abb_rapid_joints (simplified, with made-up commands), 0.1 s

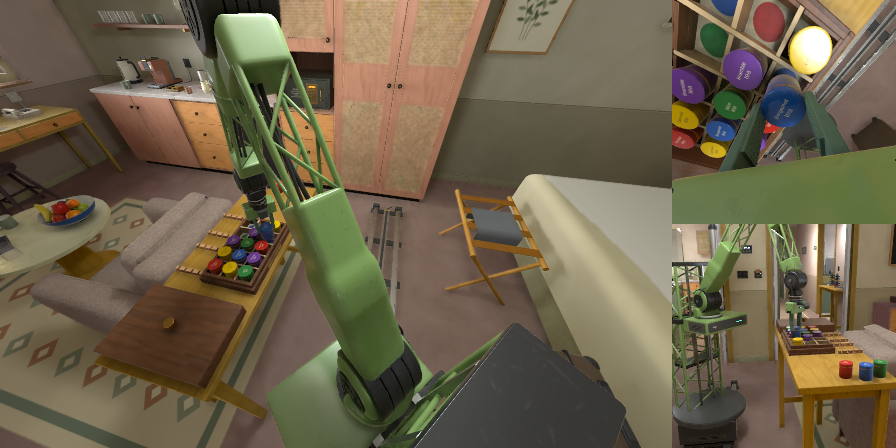R joints 0 34 125 0 21 5, 694 2 101, 0 0 -100, -8 -100 0, 49. Torso joints 609. Base. Camera 6 147 754, 58 -42 -70, -59 -81 0
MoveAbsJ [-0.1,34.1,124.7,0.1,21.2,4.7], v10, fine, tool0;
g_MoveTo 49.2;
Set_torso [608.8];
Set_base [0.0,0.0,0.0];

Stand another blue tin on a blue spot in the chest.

MoveAbsJ [-0.2,36.8,125.5,0.1,17.7,4.7], v200, fine, tool0;
g_MoveTo 40.0;
